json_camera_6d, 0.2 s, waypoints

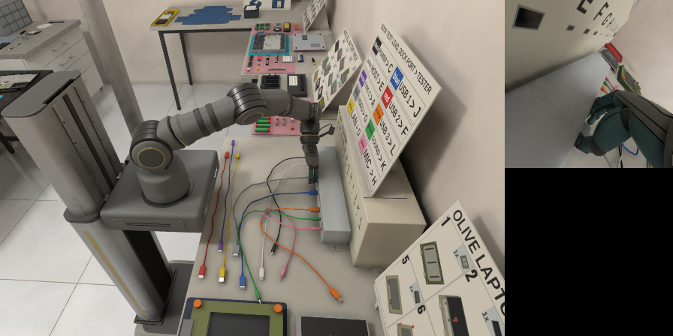R 205 29 1043, 6 76 65, -9 65 -76, 27, tips 10 19 104, 19 60 105, 5 59 105. Base. Camera 776, -5 -74 -67
{"arm": {"position": [0.205, 0.029, 1.043], "rotation": [0.995, 0.013, -0.102, -0.086, 0.649, -0.756], "gripper": 0.027, "thumb": [0.010, 0.019, 0.104], "index": [0.019, 0.060, 0.105], "middle": [0.005, 0.059, 0.105]}, "base": [0.000, 0.000, 0.000]}

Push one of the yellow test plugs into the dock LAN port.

{"arm": {"position": [0.204, 0.028, 1.042], "rotation": [0.995, 0.012, -0.102, -0.085, 0.650, -0.755], "gripper": 0.025, "thumb": [0.013, 0.021, 0.104], "index": [0.020, 0.059, 0.105], "middle": [0.006, 0.057, 0.105]}, "base": [0.000, 0.000, 0.000]}
